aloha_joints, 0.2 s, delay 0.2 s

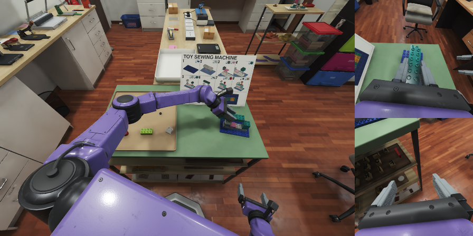R joints 130 135 -15 131 147 -44 -90, 336 -260 719, 82 0 -57, 0 -100 0, 94. L joints 72 21 96 69 104 46 -66, 612 -72 887, 15 -81 -57, -98 -18 -1, 31. Torso joints 726. Base. Head 23 54. Camera 118 29 1433, 54 23 -81, 39 -92 0
[1.250, 0.367, 1.668, 1.201, 1.821, 0.806, -1.156, 0.33, 2.266, 2.352, -0.255, 2.279, 2.570, -0.761, -1.570, 1.00, 0.726, 0.000, 0.000, 0.000, 0.401, 0.938]

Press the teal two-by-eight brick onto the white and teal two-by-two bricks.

[1.250, 0.344, 1.667, 1.178, 1.819, 0.805, -1.155, 0.22, 2.266, 2.352, -0.254, 2.279, 2.570, -0.760, -1.570, 1.00, 0.726, 0.000, 0.000, 0.000, 0.401, 0.937]
